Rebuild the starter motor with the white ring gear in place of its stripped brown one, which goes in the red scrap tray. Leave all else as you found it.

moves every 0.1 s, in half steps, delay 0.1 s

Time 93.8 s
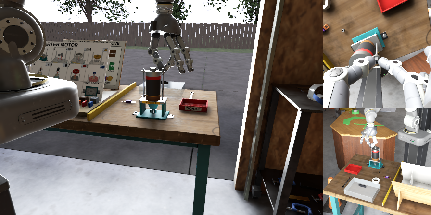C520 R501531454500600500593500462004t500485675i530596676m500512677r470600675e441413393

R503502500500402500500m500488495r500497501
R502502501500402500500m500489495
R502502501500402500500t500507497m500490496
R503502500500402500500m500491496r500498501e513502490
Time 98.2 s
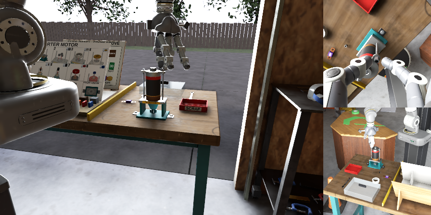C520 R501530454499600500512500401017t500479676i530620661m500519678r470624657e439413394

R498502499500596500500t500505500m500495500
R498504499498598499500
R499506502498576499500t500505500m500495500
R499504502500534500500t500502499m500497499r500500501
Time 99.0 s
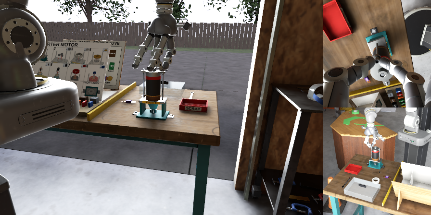C520 R501531454500600500444500417006t500484675i530615665m500514678r470620661e438413395

R503500500500438500500i500496503r500492506
R503500500500410500500i500498501r500492505
R502500501500402500500r500492505
R502500501500402500500i500501499r500492505
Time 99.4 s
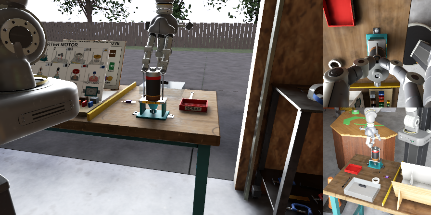C520 R501531454500600500500500400006t500485675i530606672m500514678r470609668e439413395

R503500500500402500500i500502498r500492505
R503500500500402500500r500492505
R503500500502402501500r500491504
R503500500502402501500
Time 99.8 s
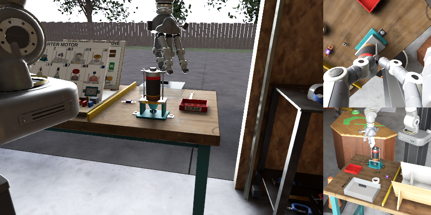C520 R501531454500600500562500422005t500484675i530602674m500513677r470601674e441413393

R502500501500402500500t500508497r500495502e511500489
R502500501500402500500
R503500500500402500500
R502502501500402500500
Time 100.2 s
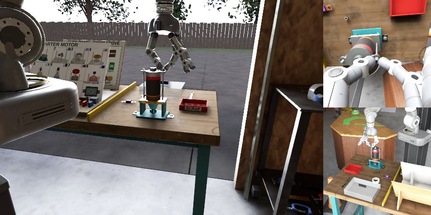C520 R501531454500600500599500486005t500484675i530602674m500512677r470595676e443413391

R502502501500402500500
R503502500500402500500
R503502500500402500500m500489496
R503502500500402500500
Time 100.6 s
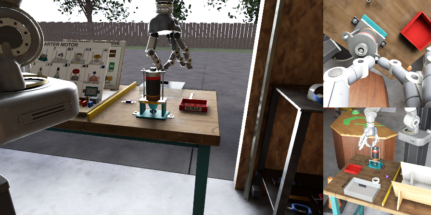C520 R501531454500600500581500558005t500483676i530602674m500511677r470594676e444413390

R503502500500404500500
R503502500500404500500
R503502500500402500500
R503502500500402500500
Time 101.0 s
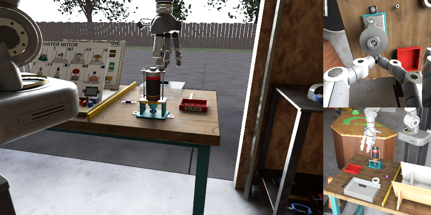C520 R501531454500600500510500599005t500484676i530602674m500511677r470594676e445413389

R503502500500402500500
R502504501500402500500
R500504500500402500500m500490496
R500502500500402500500
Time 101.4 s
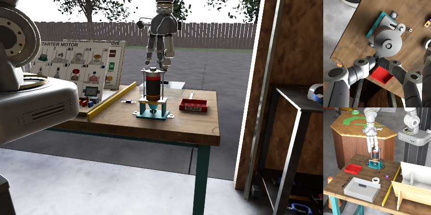C520 R501531454500600500446500584004t500485675i530602674m500512677r470594676e446413387

R500504500500402500500
R501504498500402500500
R501502498500406500500t500505498i500506497m500492497
R500500500500440500500t500502499i500502499m500497499
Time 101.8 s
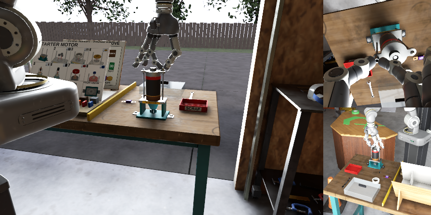C520 R501530454500600500403500525004t500486675i530602674m500513677r470594676e448413386

R500498500500484500500t500499500i500499500m500500499
R500498500500536500500t500497500m500501500
R500500500500578500500t500496500i500498501m500502500e500500503
R502500501500596500500t500496500m500502500
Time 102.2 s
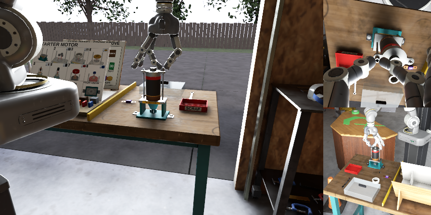C520 R501530454500600500404500527007t500484675i530602674m500514678r470594676e447413386

R503500500500600500500t500497500i500505498m500503500r500506497
R500500500500598500500
R499500502500598500500i500507496r500510495
R500500500500598500500t500499500i500508494m500502500r500517491
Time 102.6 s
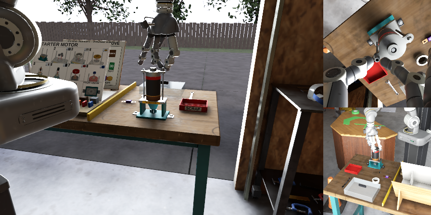C520 R501530454500600500449500586013t500481675i530606671m500517678r470599674e446413388

R500500500500598500500t500499501i500514489r500519488
R500500500500598500500i500513490r500515489
R500498500500598500500t500499501i500510492r500508493
R501498498500598500500i500506495r500507494
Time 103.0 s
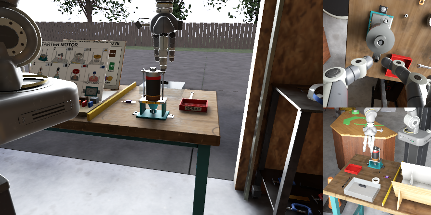C520 R501530454500600500532500595016t500479676i530622660m500519678r470617664e444413389

R501500498500598500500r500507494
R500500500500598500500i500502498r500503497
R500500500500596500500r500505496
R500500500500596500500r500505496
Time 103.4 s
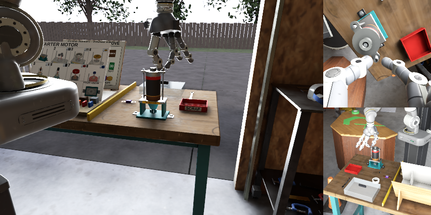C520 R501530454500600499588500547016t500479676i530623659m500519678r470619662e443413391

R500500500501598498500i500503498r500505496
R500500500501598498500r500503497
R498500499502598501500t500499500i500502498
R498500499500598500500r500502498
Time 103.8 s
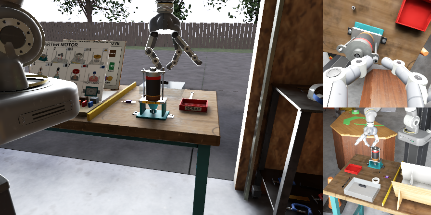C520 R501530454500600500598500483015t500480676i530624657m500519678r470623659e442413392

R498502499500598500500t500498500
R497502500500596500500
R500500500500596500500t500499500
R500500500500598500500
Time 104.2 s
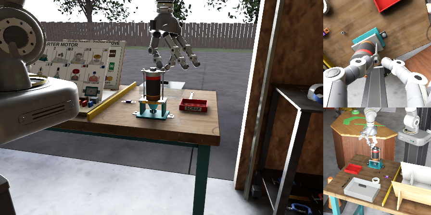C520 R501530454500600500552500415017t500478676i530625657m500519678r470623659e440413393

R500500500500598500500
R498500499500598500500t500501500r500502498e499500502
R500502500500598500500t500505500m500496500
R500504500500598500500
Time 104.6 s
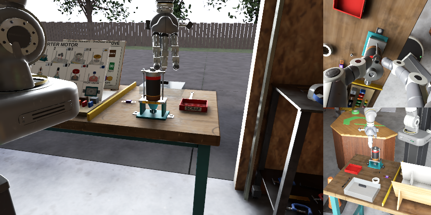C520 R501530454500600500488500401017t500479676i530625657m500519678r470623659e439413394

R499504502500582500500t500505500m500496500r500502498
R499502502498542499500t500501500m500499500
R500500500498510499500t500502499i500498502m500495498r500501499
R500500500500500500500t500505497i500493506m500490496r500498501
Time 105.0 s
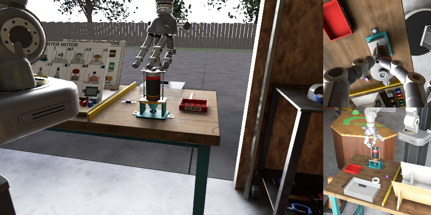C520 R501531454500600500443500418009t500483676i530625657m500515678r470622660e438413395

Rt500508496i500493506m500486494r500494505
R500500500500484500500t500507497i500492506r500493506
R500500500500444500500t500507498i500492506m500488495r500494504
R502498501500412500500i500492506r500495504
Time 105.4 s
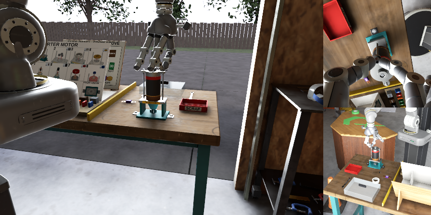C520 R501531454500600500453500412005t500485674i530616664m500513677r470614666e439413395

R503498500500404500500i500492505r500495503
R501500498500402500500i500492505r500494504
R501500498500402500500i500492505m500487495
R503500500500402500500t500507497i500492505r500495503
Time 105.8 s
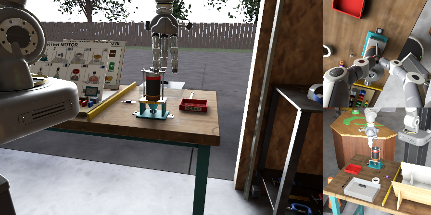C520 R501531454500600500525500403005t500485675i530607670m500513677r470607671e440413393

R503500500500402500500i500492504m500488496
R502500501500402500500
R503500500500402500500
R503500500500402500500t500508497i500496501r500498501
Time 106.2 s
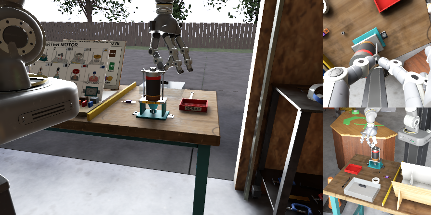C520 R501531454500600500589500455004t500484675i530598675m500512677r470603673e441413392

R502500501500402500500
R502502501500402500500
R502502501500402500500r500498501
R502500501500402500500
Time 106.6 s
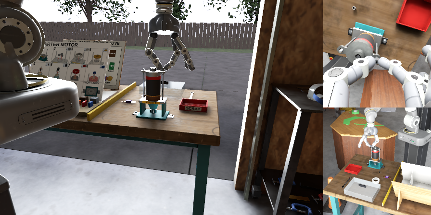C520 R501531454500600500598500520004t500484675i530594676m500512677r470602674e442413391

R502500501500402500500e515502491
R502502501500402500500
R503502500500404500500
R502502501500402500500
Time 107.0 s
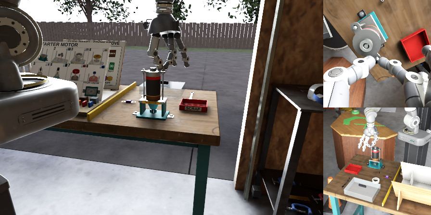C520 R501531454500600500557500582004t500484675i530594676m500512677r470600674e445413389

R502502501500402500500t500508497m500490496r500498500
R502500501500402500500
R502502501500402500500r500498501
R502502501500402500500r500496502
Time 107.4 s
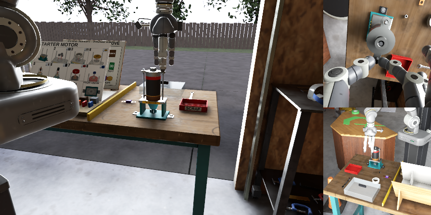C520 R501531454500600500485500599005t500484675i530594676m500512677r470598675e446413388

R502502501500402500500
R502502501500402500500
R502502501500402500500
R502502501500402500500
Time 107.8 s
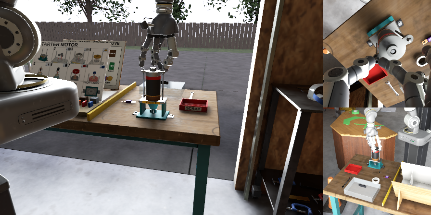C520 R501531454500600500421500562005t500484675i530594676m500512677r470595676e448413386

R502502501500404500500t500507497m500491496
R502500501500432500500t500503499m500496498
R502496501t500499500m500499500
R500496503500526500500t500497500m500501500
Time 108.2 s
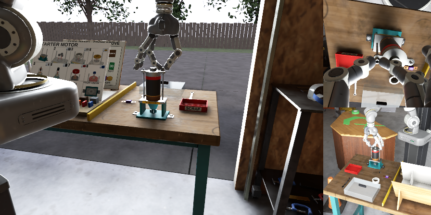C520 R501530454500600500400500507006t500485675i530594676m500514678r470595677e448413385

R500498503500572500500t500496500m500502499
R500500500500594500500t500496500m500502499
R500500500500598500500i500502499m500503500r500502499
R500500500500598500500i500509496r500509496
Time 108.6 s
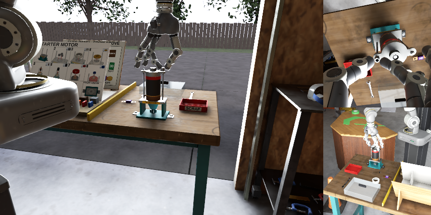C520 R501530454500600500424500565012t500481675i530594676m500517677r470595676e447413387

R500500500500598500500i500515492r500517491
R500500500500598500500t500499501i500517490r500520488
R500498500500598500500i500516490r500518487
R500498500500598500500t500499501i500512492m500501501
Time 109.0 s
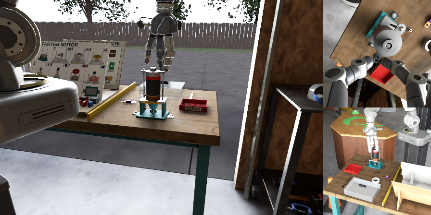C520 R501530454500600500481500598015t500480675i530610667m500518678r470613666e445413388

R500500500500598500500i500509493r500508493
R501500498500598500500i500507494m500501500r500505496
R501500498500598500500
R500500500500598500500i500503497r500501499
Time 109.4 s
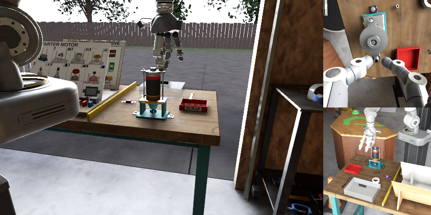C520 R501530454500600500562500579016t500479676i530623658m500519678r470624657e444413390

R500500500500598500500i500502499e499500502
R500500500500598500500
R501500498500596500500r500501499
R500500500500596500500
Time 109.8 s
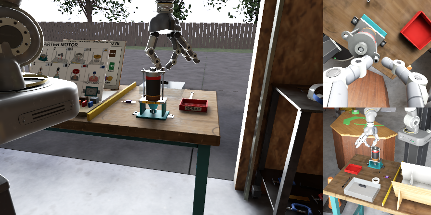C520 R501530454500600500599500515016t500479676i530625657m500519678r470624657e443413391

R499500502500598500500
R497500500500598500500t500499500
R497500500500598500500t500498500
R498500499500598500500
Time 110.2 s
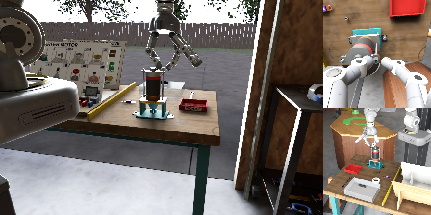C520 R501530454500600500582500443016t500480676i530625657m500519678r470624657e441412392

R500502500500598500500
R500502500500596500500
R500500500498598499500
R498500499498598499500
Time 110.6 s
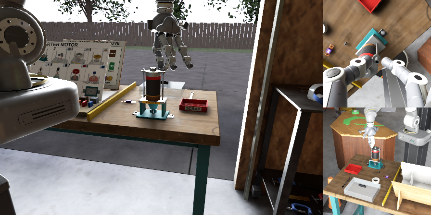C520 R501530454500600500529500404017t500478676i530625657m500519678r470624657e440413394

R498500499500598500500t500505500m500495500
R500502500500598500500
R500504500500588500500t500505500
R499504502500550500500t500501500
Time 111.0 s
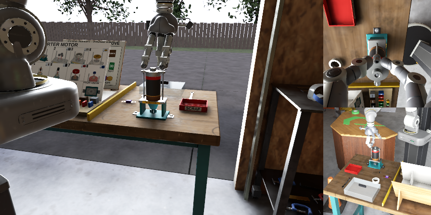C520 R501530454500600500456500410010t500482676i530625657m500515678r470624657e438413395

R500502500500516500500t500503499i500498501m500494498r500498502
Rt500506497i500495505m500489495r500493506
Rt500508496i500493506m500486494
R500500500500488500500i500492506r500492506
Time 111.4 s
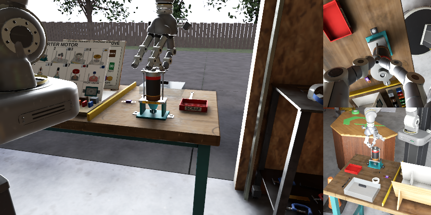C520 R501531454499600500443500418006t500484675i530621660m500513677r470621661e438413395

R500498500500452500500t500508497i500492506m500487495r500492506
R503498500500418500500i500492506r500492506
R503498500501404498500i500492505r500492505
R503498500501402498500i500492505r500492505e510500487
